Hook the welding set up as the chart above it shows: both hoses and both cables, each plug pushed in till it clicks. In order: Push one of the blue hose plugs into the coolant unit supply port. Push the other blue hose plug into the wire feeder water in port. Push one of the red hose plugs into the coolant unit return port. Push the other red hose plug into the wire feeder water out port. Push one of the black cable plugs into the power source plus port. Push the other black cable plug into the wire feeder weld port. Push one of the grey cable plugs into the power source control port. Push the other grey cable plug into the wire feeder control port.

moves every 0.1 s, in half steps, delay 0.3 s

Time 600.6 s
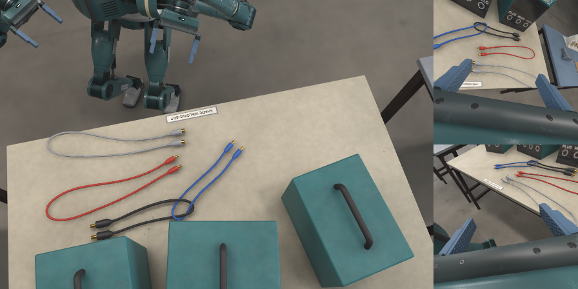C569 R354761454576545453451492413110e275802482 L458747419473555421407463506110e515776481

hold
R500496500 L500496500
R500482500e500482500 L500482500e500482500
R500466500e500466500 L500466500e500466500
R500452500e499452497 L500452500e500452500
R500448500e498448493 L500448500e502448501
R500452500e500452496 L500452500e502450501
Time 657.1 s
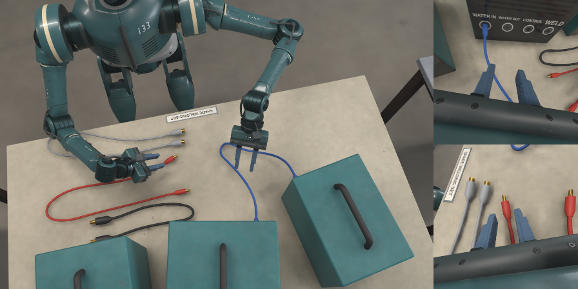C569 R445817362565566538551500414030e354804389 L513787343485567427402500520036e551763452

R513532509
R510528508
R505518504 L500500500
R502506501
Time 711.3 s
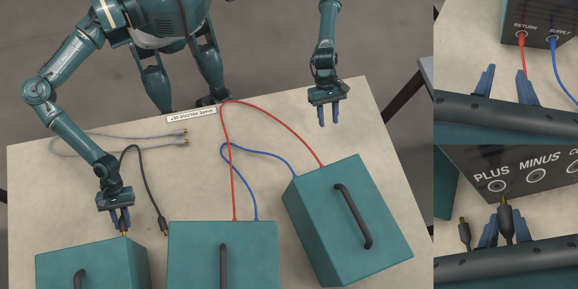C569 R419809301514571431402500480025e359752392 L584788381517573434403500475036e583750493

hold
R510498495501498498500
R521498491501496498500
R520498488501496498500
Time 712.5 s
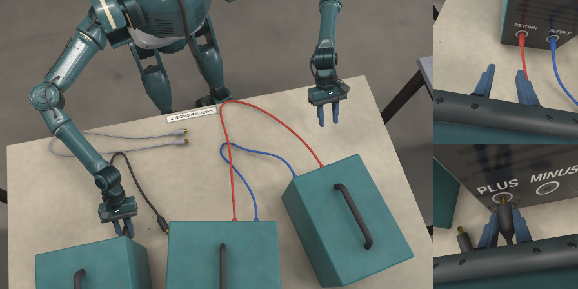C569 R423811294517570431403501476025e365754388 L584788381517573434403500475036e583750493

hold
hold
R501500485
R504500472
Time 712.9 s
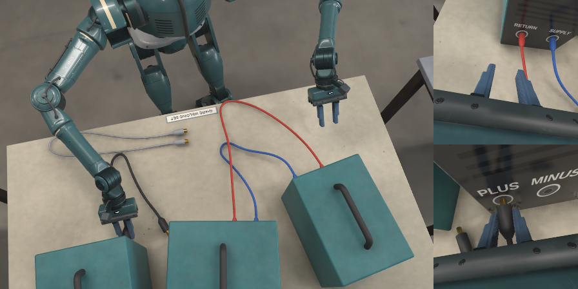C569 R423811293517570431403501477024e366754387 L584788381517573434403500475036e583750493

R506500468
R504500472
hold
hold
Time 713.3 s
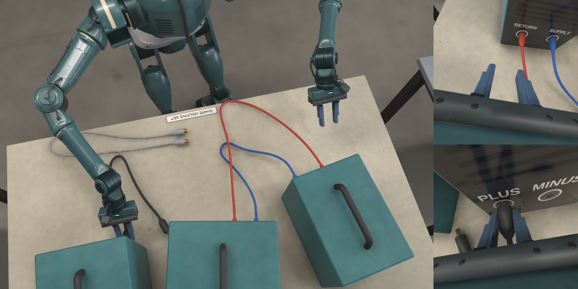C569 R423811291517571432403501476024e368754386 L584788382517573434403500475036e583750493

R502500490
R500500496
R499500502
R499498504
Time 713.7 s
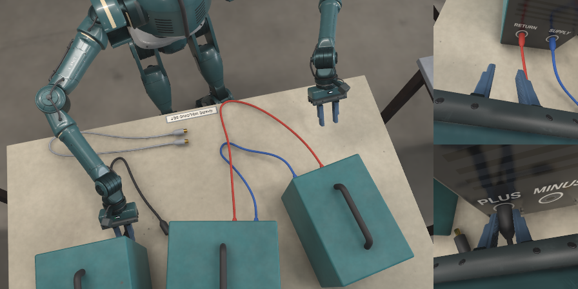C569 R424811290517571432403501477024e370754386 L584788382517573434403500475036e583750493

hold
R499498504
hold
hold
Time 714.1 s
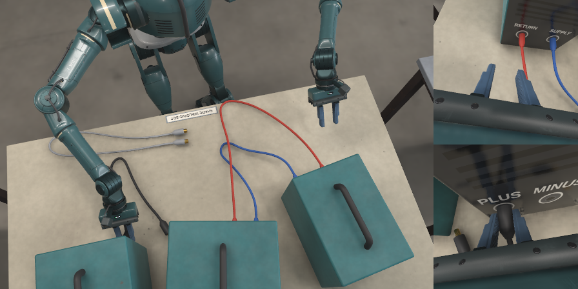C569 R424811290517571431403500477024e369754386 L584788381517573434403500475036e583750493

R499500504500500500514
hold
hold
hold
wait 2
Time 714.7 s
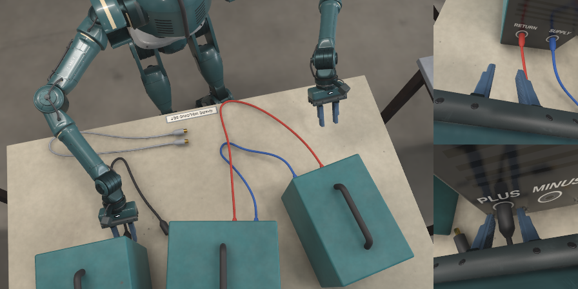C569 R423811290517570431403500477038e369754386 L584788381517573434403500475036e583750493

R499486508
R497464520
R500448534500498500500
R510448547498492499500
R532468555498482499500
R559496559496470499500e480496514
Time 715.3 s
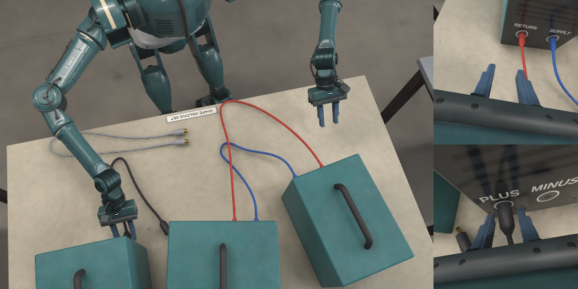C569 R423808292517571431403500477038e366753387 L584788381517573434403500475036e583750493

R576520559496464499500e494502504
R580534559496462499500e503510499
R573542545497468497500e511516494
R552548520499478497500e520516488
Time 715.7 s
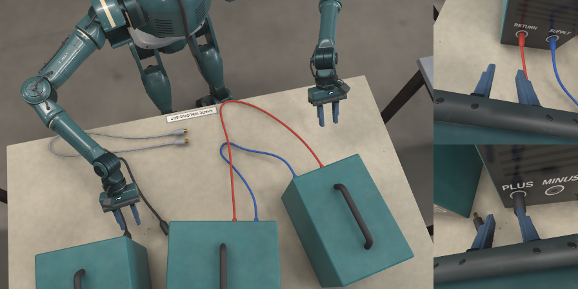C569 R429801303526569432406500465038e360751391 L584788381517573434403500475036e583750493

R526542504
R511524500500496500500
hold
hold
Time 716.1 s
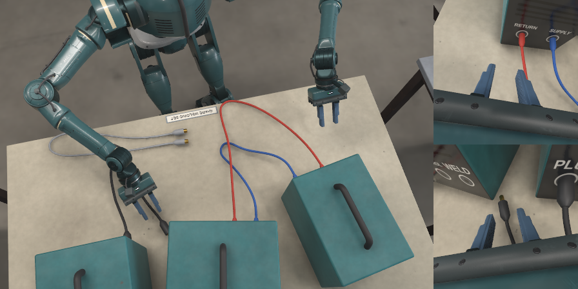C569 R443809312541567438416501445038e362753390 L584788381517573434403500475036e583750493

hold
R513514484
R526528467498498499500
R529538464
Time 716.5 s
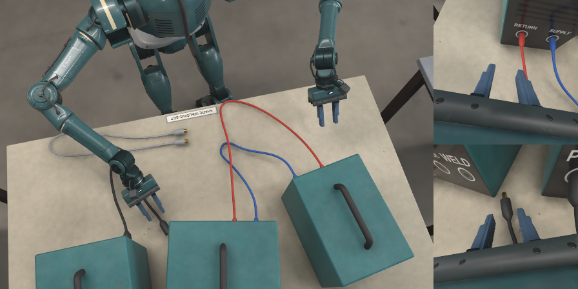C569 R445812312542567439417501444038e363754389 L584788381517573434403500475036e583750493

R522538470
R514536480
R509534487
R504532491
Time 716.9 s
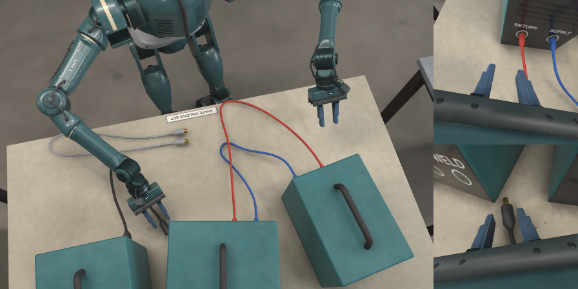C569 R449818306543567439418501443038e369757386 L584788381517573434403500475036e583750493

R505526493
R501518496499500502500
R501506498
hold
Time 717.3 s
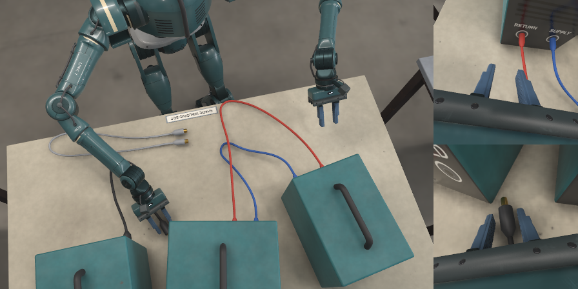C569 R451825303543566439418501443038e374761384 L584788381517573434403500475036e583750493

R500500500500500500462
hold
hold
hold
